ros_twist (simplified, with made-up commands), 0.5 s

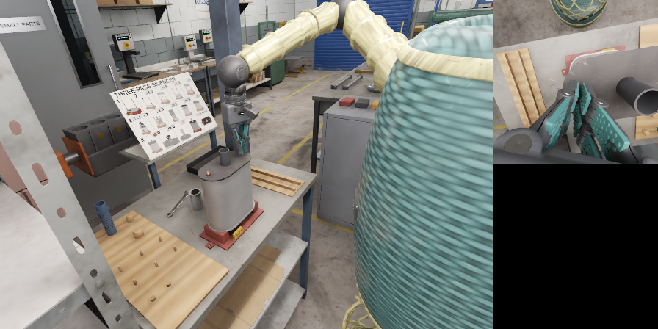R 539 -288 263, 0 0 -100, 67 74 0, 6. Base. Camera 240 414 627, 32 -81 -49, -94 -33 -7

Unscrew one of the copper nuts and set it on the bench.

twist: {linear: {x: 0.000, y: 0.000, z: 0.001}, angular: {x: 0.02, y: -0.01, z: 1.95}}
gripper: {position: 0.000}
cmd_vel: {linear: {x: 0.000, y: 0.000}, angular: {z: 0.000}}
